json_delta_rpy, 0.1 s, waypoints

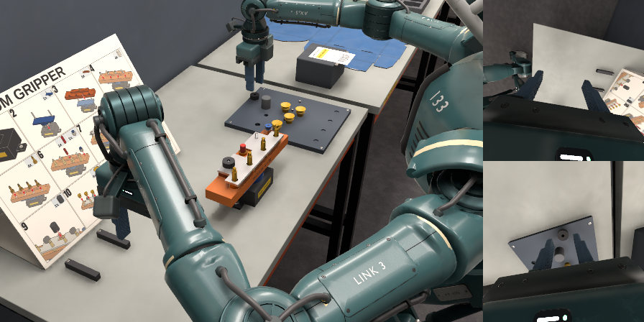R 608 -335 51, -1 -1 -100, -8 -100 1, 38. L 435 362 171, 1 1 -100, 100 -2 1, 76. Base. Camera 76 758 699, 37 -71 -60, -89 -46 0

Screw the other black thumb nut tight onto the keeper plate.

{"right": {"position": {"x": 0.2, "y": 0.2, "z": -19.1}, "rotation": {"roll": 0.2, "pitch": 0.1, "yaw": -0.3}}, "left": {"position": {"x": 0.2, "y": -0.1, "z": 0.0}, "rotation": {"roll": -0.2, "pitch": -0.1, "yaw": 0.0}}, "base": {"forward": -0.4, "left": 0.2, "turn_left": 0.0}}
